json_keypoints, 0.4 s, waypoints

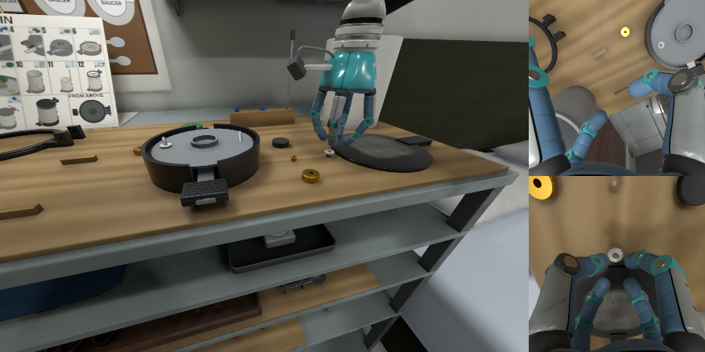R 493 -129 49, 1 1 -100, 86 -51 0, 26, tips 0 -20 123, 20 0 124, 0 20 123, -20 0 123. L 429 269 280, 21 0 -98, 49 -86 11, 34, tips 0 24 112, 95 0 110, 0 -23 112, -96 0 108. Base. Head 0 32. Camera 167 0 164, 85 0 -52, 0 -100 0
{"right": {"points": [492.4, -129.2, 169.0, 473.6, -116.9, 48.9, 513.0, -140.1, 49.1], "thumb": [0.0, -19.6, 123.0], "index": [19.7, 0.0, 123.6], "middle": [0.0, 19.6, 123.3], "ring": [-19.5, 0.0, 123.1]}, "left": {"points": [403.5, 269.5, 397.7, 442.2, 245.7, 283.3, 415.5, 292.4, 277.4], "thumb": [0.0, 24.1, 111.5], "index": [94.8, 0.0, 109.8], "middle": [0.0, -23.4, 111.5], "ring": [-96.1, 0.0, 108.2]}, "base": [0.0, 0.0, 0.000], "head": [0.000, 0.550]}

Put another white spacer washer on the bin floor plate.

{"right": {"points": [490.5, -123.3, 144.7, 470.5, -109.9, 24.9, 509.8, -133.1, 24.5], "thumb": [0.0, -19.7, 123.0], "index": [19.8, 0.0, 123.5], "middle": [0.0, 19.7, 123.3], "ring": [-19.6, 0.0, 123.0]}, "left": {"points": [403.7, 269.1, 397.3, 442.3, 245.5, 283.0, 415.7, 292.1, 277.1], "thumb": [0.0, 24.0, 111.5], "index": [96.9, 0.0, 107.8], "middle": [0.0, -23.5, 111.4], "ring": [-96.2, 0.0, 108.1]}}
